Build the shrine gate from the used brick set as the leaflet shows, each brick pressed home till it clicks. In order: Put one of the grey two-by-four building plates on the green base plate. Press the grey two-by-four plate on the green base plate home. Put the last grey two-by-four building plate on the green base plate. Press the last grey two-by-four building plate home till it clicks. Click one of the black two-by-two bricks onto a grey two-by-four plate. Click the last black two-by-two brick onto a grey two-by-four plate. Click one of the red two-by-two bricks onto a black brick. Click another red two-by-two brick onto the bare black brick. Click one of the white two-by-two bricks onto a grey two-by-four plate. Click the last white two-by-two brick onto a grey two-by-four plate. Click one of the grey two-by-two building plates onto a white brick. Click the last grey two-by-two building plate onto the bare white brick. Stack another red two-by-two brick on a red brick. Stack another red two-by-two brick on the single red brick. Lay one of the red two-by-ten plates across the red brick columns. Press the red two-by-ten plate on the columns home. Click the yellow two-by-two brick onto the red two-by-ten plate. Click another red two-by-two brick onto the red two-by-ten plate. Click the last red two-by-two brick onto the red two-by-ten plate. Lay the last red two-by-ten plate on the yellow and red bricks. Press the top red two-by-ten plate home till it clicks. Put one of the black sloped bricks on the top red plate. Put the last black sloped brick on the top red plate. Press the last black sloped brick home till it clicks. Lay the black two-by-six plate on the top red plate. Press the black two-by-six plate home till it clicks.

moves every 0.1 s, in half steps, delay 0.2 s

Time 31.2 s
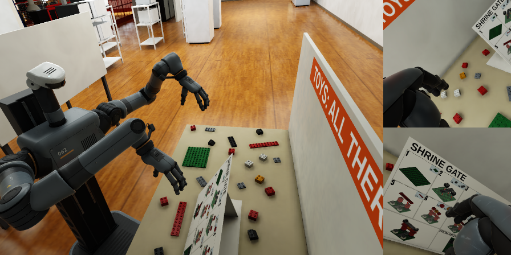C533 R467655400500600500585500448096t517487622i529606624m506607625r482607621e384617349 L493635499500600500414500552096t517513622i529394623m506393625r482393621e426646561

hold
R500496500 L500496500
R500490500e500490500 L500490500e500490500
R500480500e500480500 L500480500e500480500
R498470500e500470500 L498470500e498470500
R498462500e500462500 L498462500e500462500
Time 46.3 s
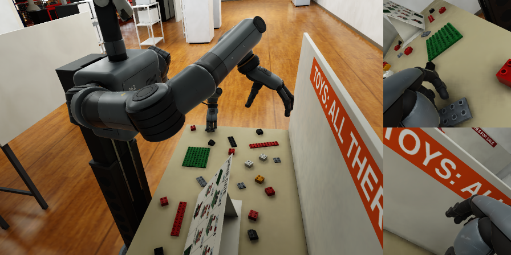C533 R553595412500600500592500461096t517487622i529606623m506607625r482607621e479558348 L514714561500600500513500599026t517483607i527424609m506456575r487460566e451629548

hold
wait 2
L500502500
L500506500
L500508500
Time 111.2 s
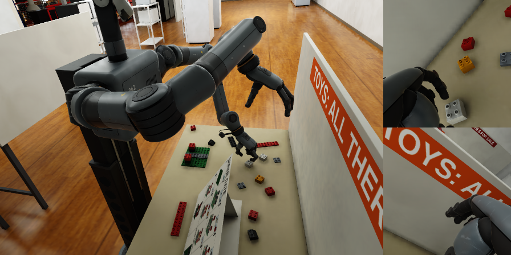C533 R553595412500600500592500461096t517487622i529606623m506607625r482607621e479558348 L555706476500600500421500561026t517483608i527425609m506456575r487460566e513591548

L509528494
L502526498t500497500i500503500
L500522500t500495500i499505500
L500516500
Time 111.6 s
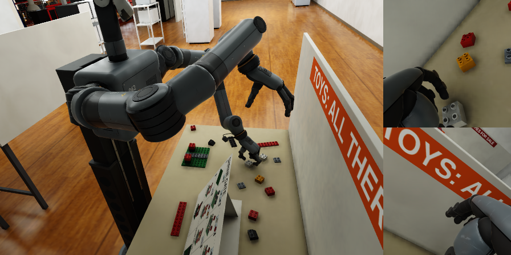C533 R553595412500600500592500461096t517487622i529606623m506607625r482607621e479558348 L558711474500600500421500561026t517483608i527425609m506456575r487460566e514597545

Lt500497500i499505500
L500502500t500498500i499505500
Lt500498500i499505500
Lt500499500i500501500
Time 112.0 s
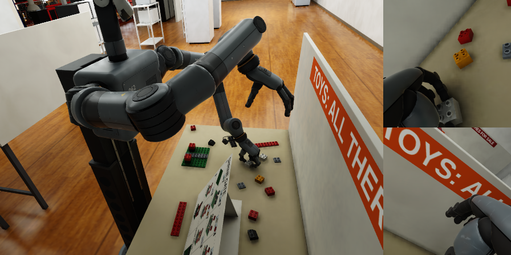C533 R553595412500600500592500461096t517487622i529606623m506607625r482607621e479558348 L558714474500600500421500561018t517478608i526431609m506456575r487460566e514600544

Lt501496499i500505498m500500499r500500499
Lt501490497i499510495m500500497r500500497
L500498500t502486495i499514493
L500484500m500500497r500500497
L497468504500498500500t502484495i499516493m500500497r500500497
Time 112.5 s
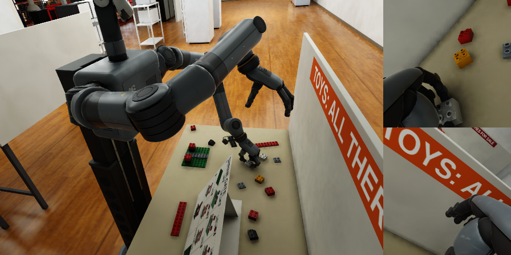C533 R553595412500600500592500461096t517487622i529606623m506607625r482607621e479558348 L558714475500600500421500561015t517476607i526434609m506456573r487460565e514600544

L483458511500494500500m500500497r500500497
L467456520500490500500m500500497r500500497
L444468533500482500500i499516491m500500497r500500497e479460530
L425486548500474502500e471470533
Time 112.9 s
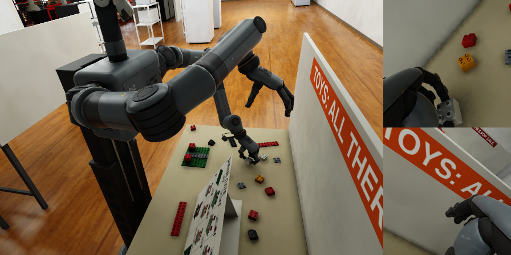C533 R553595412500600500592500461096t517487622i529606623m506607625r482607621e479558348 L556708475500600500419500559014t517476608i526434609m506456569r487460561e513595546

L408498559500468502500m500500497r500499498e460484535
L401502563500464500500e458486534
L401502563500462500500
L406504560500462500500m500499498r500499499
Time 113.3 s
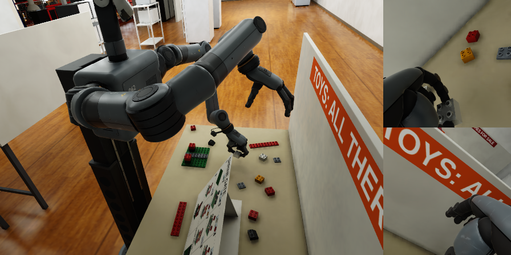C533 R553595412500600500592500461096t517487622i529606623m506607625r482607621e479558348 L542704485500600499410500544014t516475608i526434609m506456566r487460558e507588553

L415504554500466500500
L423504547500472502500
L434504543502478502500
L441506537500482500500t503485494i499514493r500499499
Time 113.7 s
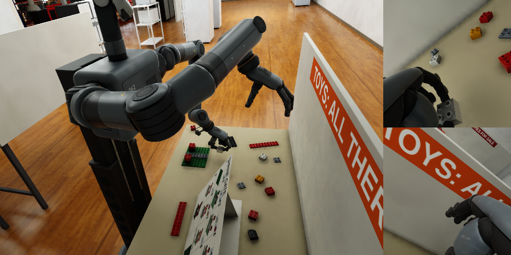C533 R553595412500600500592500461096t517487622i529606623m506607625r482607621e479558348 L522704497500600499402501518014t516475608i526434609m506455563r487458557e499587559

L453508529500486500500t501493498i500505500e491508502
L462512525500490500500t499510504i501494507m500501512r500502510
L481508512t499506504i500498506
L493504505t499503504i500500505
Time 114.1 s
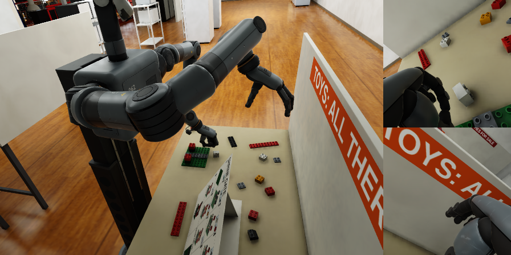C533 R553595412500600500592500461096t517487622i529606623m506607625r482607621e479558348 L509705506500600498400500504000t519461603i525448603m506455563r486457556e495587561

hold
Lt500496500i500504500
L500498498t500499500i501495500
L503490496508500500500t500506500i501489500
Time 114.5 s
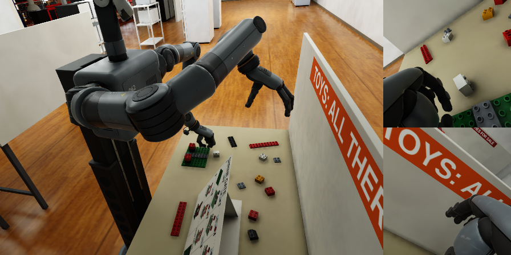C533 R553595412500600500592500461096t517487622i529606623m506607625r482607621e479558348 L506706507500600498400500502000t517466608i524447609m506456575r487460566e495588561

L504480493518498502500t500512501i502484500
L507480487530496502500t500516500i502483500
L508488481542496503500t500511500i501487500
L506494481550496506500t500508501
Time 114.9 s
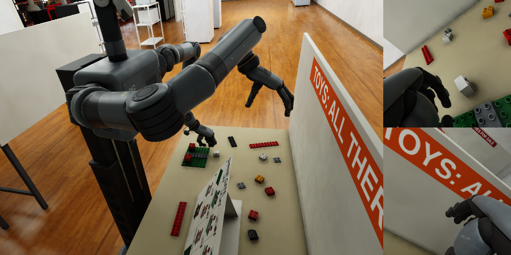C533 R553595412500600500592500461096t517487622i529606623m506607625r482607621e479558348 L507704507500600504400500502006t518470608i525438609m506456575r487460566e495588561

L506496481552496507500t500504500
L508496481550496506500
L508498481551496509500e533576441
L508500481551496509500
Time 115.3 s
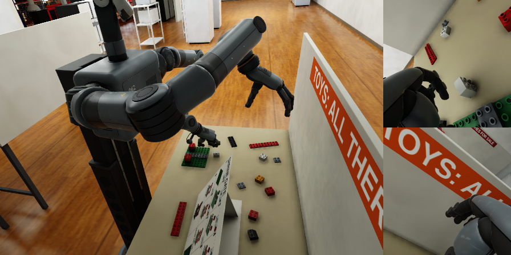C533 R553595412500600500592500461096t517487622i529606623m506607625r482607621e479558348 L508702504496593536400497498025t517482609i527425609m506456575r487460566e499600555

L510500480549496508500
L508498483538496506500
L505498487523498505500e516526462
L498506479511500506500e550498447
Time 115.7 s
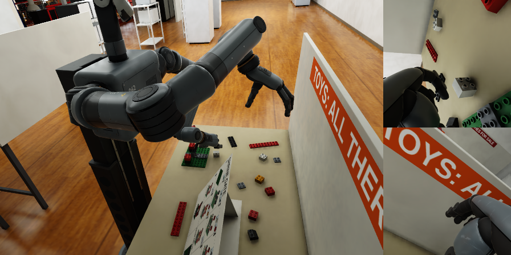C533 R553595412500600500592500461096t517487622i529606623m506607625r482607621e479558348 L510701501490574567401493492026t517483608i527425609m506456575r487460566e505615543

L496508481509500506500e596466410
L508498500514498501500e603446399
L515492507516498499500e565462426
L508496500514498501500e527488457
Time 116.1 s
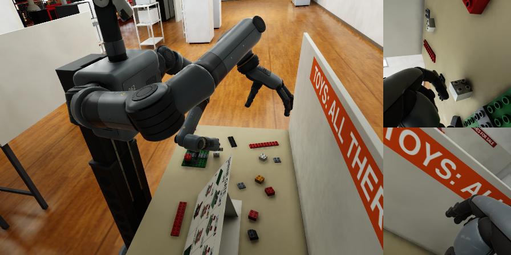C533 R553595412500600499592499461096t517487622i529606623m506607625r482607621e479558348 L510702498486565575401490491026t517483608i527425609m506456575r487460566e516616530

L503502495508498502500e509502475
L506504491
hold
L503502496
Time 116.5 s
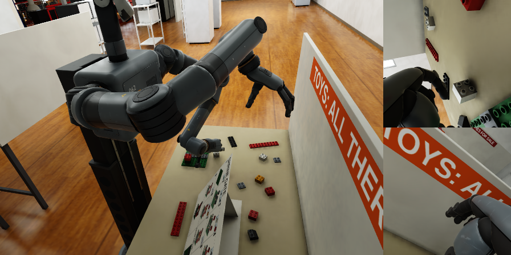C533 R553595411500600500592500461096t517487622i529606623m506607625r482607621e479558348 L512701498485557581401491489026t517483608i527425609m506456575r487460566e524611518

hold
hold
L510504500
L520510500500502500500
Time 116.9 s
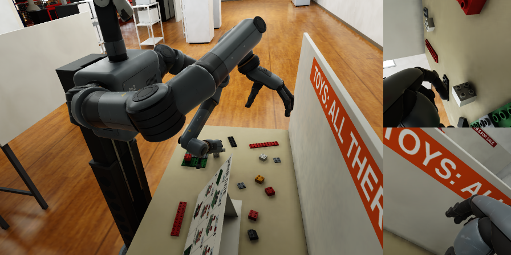C533 R553595412500600500592500461096t517487622i529606623m506607625r482607621e479558348 L513701497485557581401491488026t517483608i527425609m506456575r487460566e525611517

L527520497
L525528499500502500500
L515530499
L504528499t500497500i500503500
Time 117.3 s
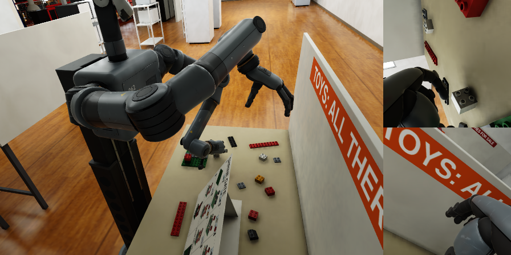C533 R553595412500600500592500461096t517487622i529606623m506607625r482607621e479558348 L516704497486557581401491489026t517483608i527425609m506456575r487460566e525612517

L500522500t500495500i500505500
L498516502i500505500
Lt500496500i500505500
L500504500i500505500
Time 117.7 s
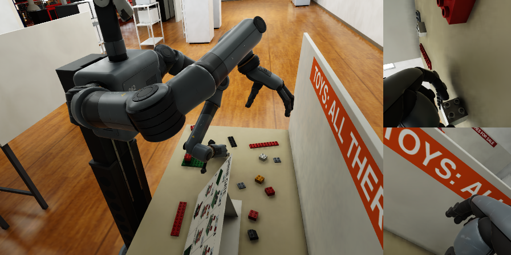C533 R553595412500600500592500461096t517487622i529606623m506607625r482607621e479558348 L518709497486557581401491490022t517481608i526427609m506456575r487460566e524614515

Li500505500
L500500500t500499499i500503499m500500499
Lt501493497i500508496m500500497r500500498
Lt501486495i499513493r500500497
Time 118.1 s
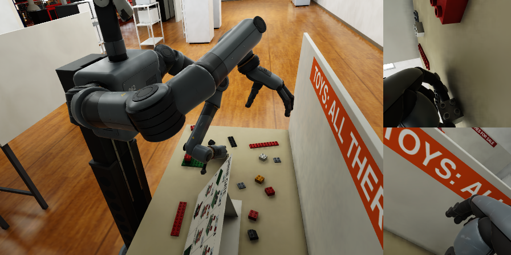C533 R553595412500600500592500461096t517487622i529606623m506607625r482607621e479558348 L518711497486557581401491490017t517478608i526432610m506456575r487460566e523615514

L500498498t502486495i499513493m500500497
L506490491t503485495i499516492m500500497r500500497
L512484482496500499500t504485496m500500497r500500497
L523480468484498499500m500500497e514476503
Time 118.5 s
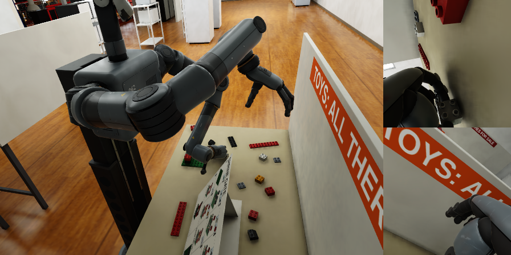C533 R553595412500600500592500461096t517487622i529606623m506607625r482607621e479558348 L518711497486557581401491490014t516476606i526433609m506456572r487460564e523615514

L533482458472498498500i499517492m500500497r500500497e516466512
L538482455466496497500e514462519
L534484456464496497500m500500497r500499497
L531486457462496496500
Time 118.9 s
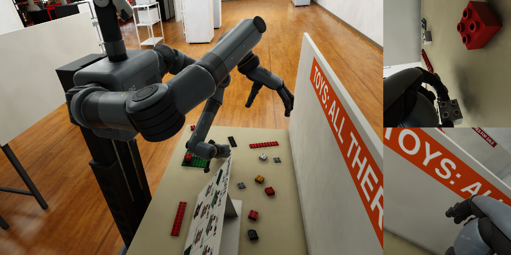C533 R553595412500600500592500461096t517487622i529606623m506607625r482607621e479558348 L523707490486566574401490490014t516475607i526433609m506456568r487460561e526610515

L531488461462496496500
L530488465462496496500m500499498r500499499
L529488467462496496500
L527490467462496496500
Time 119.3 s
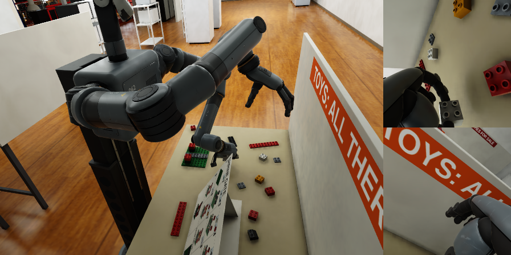C533 R553595412500600500592500461096t517487622i529606623m506607625r482607621e479558348 L530705481486583553401490490014t516475608i526434609m506456565r487459558e527604521

L527490469464496497500
L527490469462496496500e492478529
L525490468462496498500e490480529
L525490468462496498500e488484528
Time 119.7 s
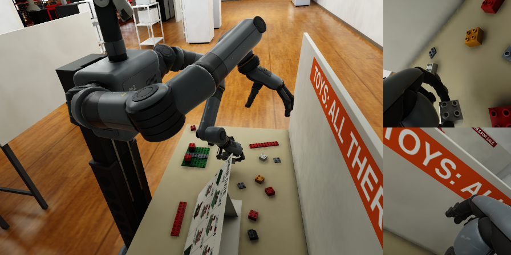C533 R553595412500600500592500461096t517487622i529606623m506607625r482607621e479558348 L536703473487595528401490490014t517475608i526434609m506455564r487458557e525599528

L527492471462496496500e486488528
L523496478462496496500
L517502489462496496500
L501508515462496496500
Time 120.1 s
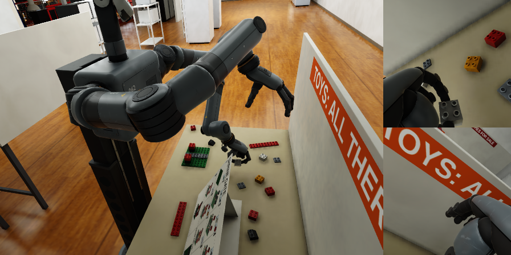C533 R553595412500600500592500461096t517487622i529606623m506607625r482607621e479558348 L542701465489599501401489490014t517475608i526434609m506455564r487458557e523595534

L486514538462494496500
L476516548462494496500
L473518552464496497500
L475514542472498498500
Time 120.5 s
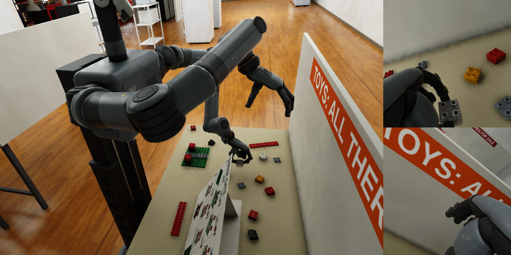C533 R553595412500600500592500461096t517487622i529606623m506607625r482607621e479558348 L543702466491596473401488490014t517475608i526434609m506455564r487458557e516595544

L481512531480498500500e452510533
L487508524482498498500e446518532
L486508519484500499500e431528535
L485508521484500499500e411540537
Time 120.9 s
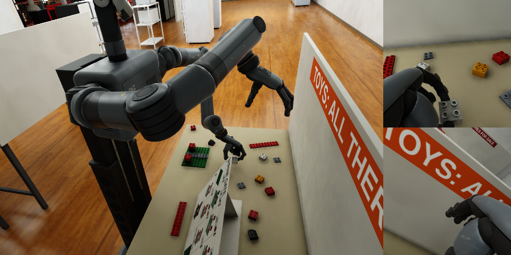C533 R553595412500600500592500461096t517487622i529606623m506607625r482607621e479558348 L538705474493588454401488491014t517475608i526434609m506455564r487458557e505595553

L481510533486498499500e384546537
L475512542490498498500e363550529
L474514548490500498500e340558514
L473514554e326564490
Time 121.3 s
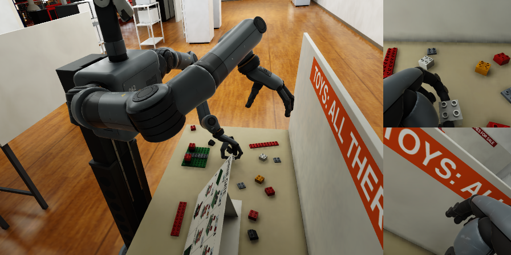C533 R553595412500600500592500461096t517487622i529606623m506607625r482607621e479558348 L534707479493583444401487492014t517475608i526434609m506455564r487458557e487603560

L470516565500498498500e325558468
L474506558e367536464
L478500545e414518472
L491502523
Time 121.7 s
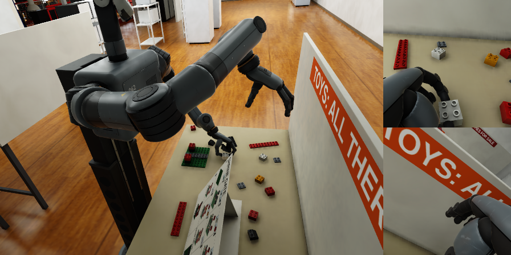C533 R553595412500600500592500461096t517487622i529606623m506607625r482607621e479558348 L527711490494581441401487492014t517475608i526434609m506455564r487458557e452615559

L498508510
L502508500
hold
hold
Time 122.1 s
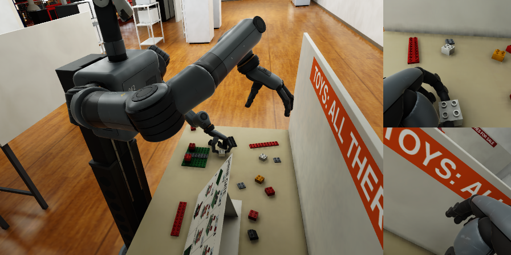C533 R553595412500600500592500461096t517487622i529606623m506607625r482607621e479558348 L524712496494581441401487492014t517475608i526434609m506455564r487458557e440618555

L500498500
hold
hold
L500500500500494498500
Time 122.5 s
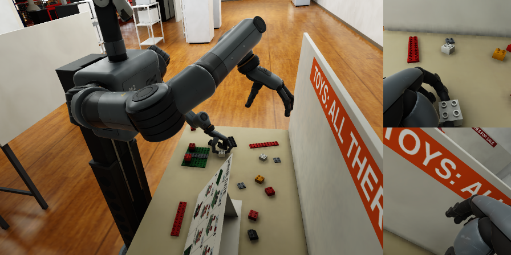C533 R553595412500600500592500461096t517487622i529606623m506607625r482607621e479558348 L524712496494581442401487492014t517475608i526434609m506455564r487458557e440619554

L498500500503480496500
L496502499503470496500e504486511
L496502501505468495500e497494504
L496506501505474497500
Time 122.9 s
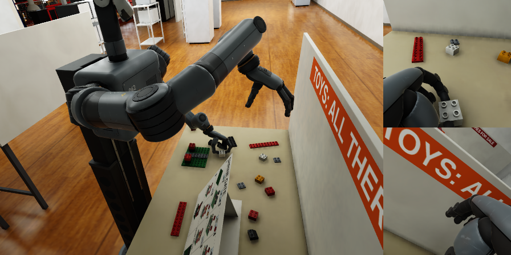C533 R553595412500600500592500461096t517487622i529606623m506607625r482607621e479558348 L525712496501582442402489483014t517475608i526434609m506455564r487458557e440618555

L496510499502486498500e483512484
L500510500e482518480
L500512500e483516482
L500510500e487514485
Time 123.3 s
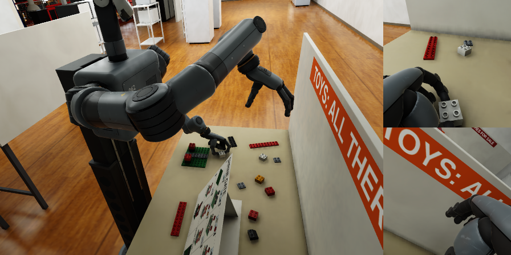C533 R553595412500600500592500461096t517487622i529606623m506607625r482607621e479558348 L524714496511583445406492468014t517475608i526434609m506455564r487458557e438618554

L500510500
L500500500
hold
hold
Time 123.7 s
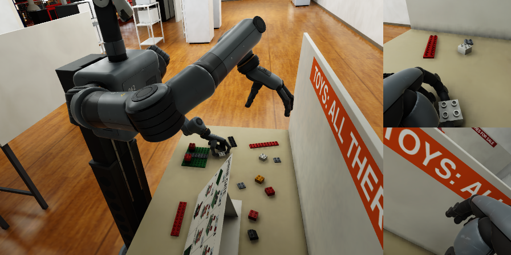C533 R553595412500600500592500461096t517487622i529606623m506607625r482607621e479558348 L524715496512582445406492468014t517475608i526434609m506455564r487458557e435621551

hold
hold
hold
Lt503490497i499511495
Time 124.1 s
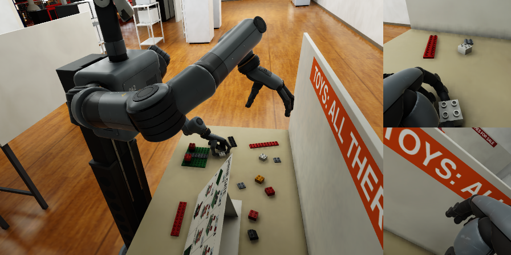C533 R553595412500600500592500461096t517487622i529606623m506607625r482607621e479558348 L524715496511583445406492468014t517475608i526434609m506455564r487458557e436620551

Lt501498499i500503499
Lt500501500i500499500
Lt500502500i500499500
Lt500503500i500498500
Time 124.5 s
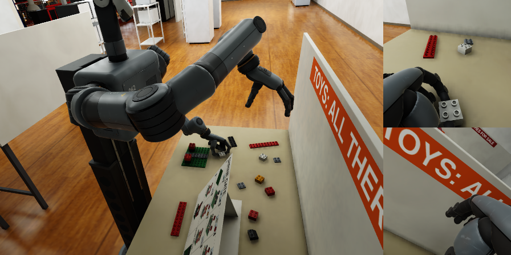C533 R553595412500600500592500461096t517487622i529606623m506607625r482607621e479558348 L524715496511583445406492468015t517475608i526433609m506455564r487458557e436620551

Lt500503500i500498500
Lt500507501i501492500m500501503r500501502
Lt500506500m500501507r500501505
Lt500503499i500495499m500501507r500502506
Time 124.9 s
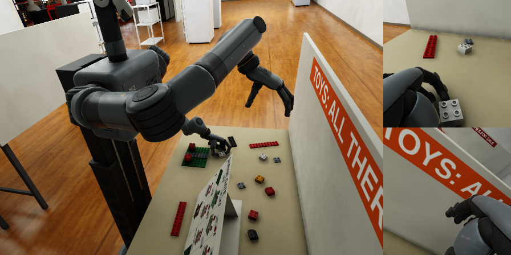C533 R553595412500600500592500461096t517487622i529606623m506607625r482607621e479558348 L524715496511583445406492468020t517479608i526430610m506455564r487458557e436620551

Li500499499m500500506r500501506
L500498500m500500504r500500505
L500492500m500500503r500500503
L500484500502500500500m500500502
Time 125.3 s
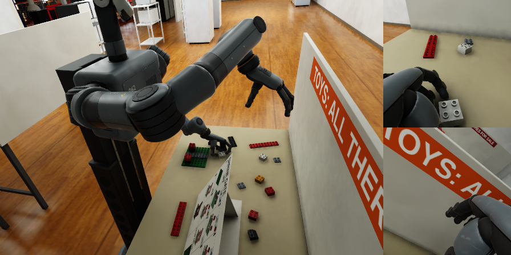C533 R553595412500600500592500461096t517487622i529606623m506607625r482607621e479558348 L524715496511583445406492468027t517483607i527424609m506456572r487460564e436620551

L500476498506500501500e541464539
L499474496516500503500e571452552
L497476493531498507500e592454548
L493482492545496509500e590470531
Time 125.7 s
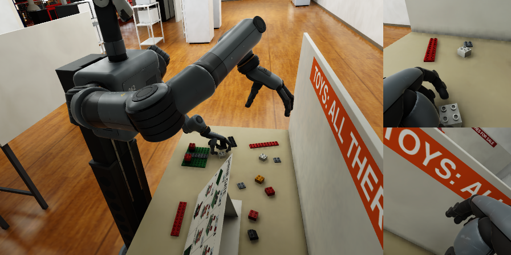C533 R553595412500600500592500461096t517487622i529606623m506607625r482607621e479558348 L524711496511584448406492468027t517483607i527424609m506456574r487460566e440616556

L489486492550496513500e572496509
L488488491551496513500
L486486491548498514500
L486486489540498512500
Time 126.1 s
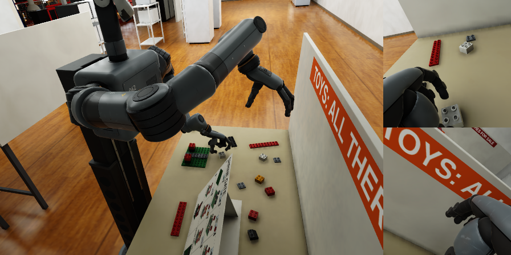C533 R553595412500600500592500461096t517487622i529606623m506607625r482607621e479558348 L523707496506597477407497463027t517483607i527424609m506456574r487460566e457610562

L488492491523500507500
L489498494508500502500
L493500496
hold
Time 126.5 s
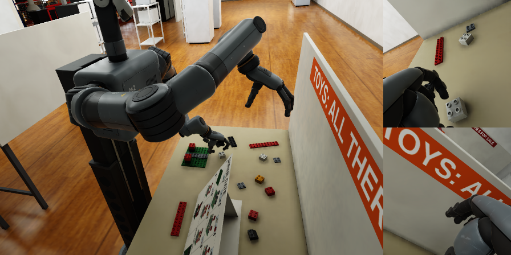C533 R553595412500600500592500461096t517487622i529606623m506607625r482607621e479558348 L520705495500600500407500462027t517483607i527424609m506456574r487460566e461617559

hold
hold
L512504502
L521510506500498500500
L525518507500496500500
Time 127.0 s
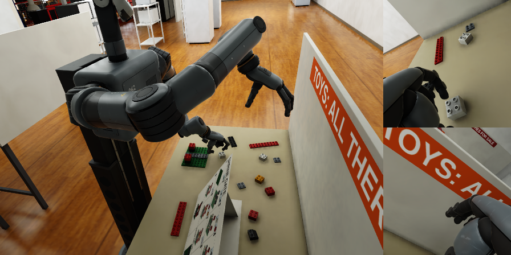C533 R553595412500600500592500461096t517487622i529606623m506607625r482607621e479558348 L520705495500600500408500462027t517483607i527424609m506456574r487460566e461617558

L521524506
L514526503
L506526501t501497500i500503500e508510491
L502522500t500495500i499505500
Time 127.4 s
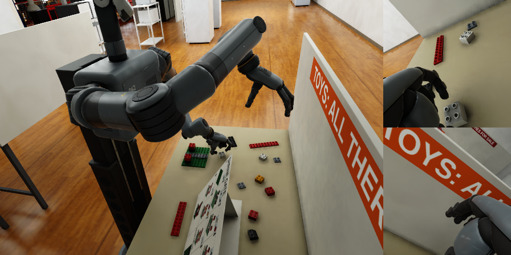C533 R553595412500600500592500461096t517487622i529606623m506607625r482607621e479558348 L524709496500600500408500460027t517483607i527424609m506456574r487460566e462620557

L500516500
Lt500497500i500505500
L500502500t500498500i499505500
Lt500498500i499505500
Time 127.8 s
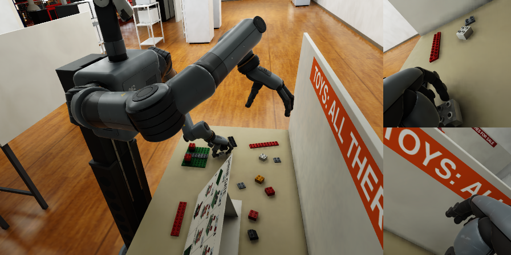C533 R553595412500600500592500461096t517487622i529606623m506607625r482607621e479558348 L525714496500600500408500460020t517479607i526429609m506456574r487460566e463621555

Lt500498500i499505500
Li500502499
Lt501493498i499507496m500500498r500500498
L498498500t502487496i499512494m500500497r500500497
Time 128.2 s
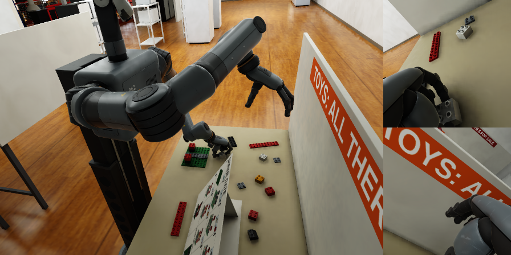C533 R553595412500600500592500461096t517487622i529606623m506607625r482607621e479558348 L525714496500600500408500460016t517478607i526433609m506456574r487460566e463622555

L498484500t502486495i499514493m500500497
L496468499t502484495i499516493m500500497r500500497
L481456492500508500500m500500497r500500497
L463456482500520500500m500500497
